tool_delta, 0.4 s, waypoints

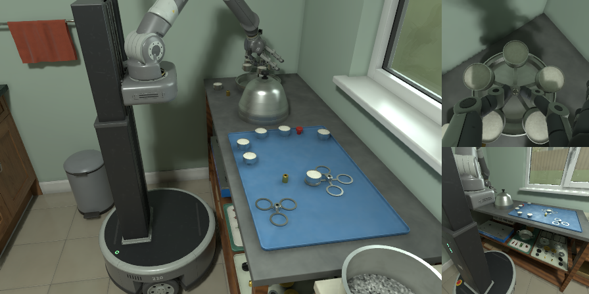R 200 580 1769, 24 88 41, 86 0 -51, 14, tips 0 -20 175, 30 125 156, 0 17 178, -30 125 157. Base. Camera 1508, -1 54 84, 100 2 0

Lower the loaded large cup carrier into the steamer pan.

R496500509500500500486t500522491i500500500m500466482r500500499 B500500500
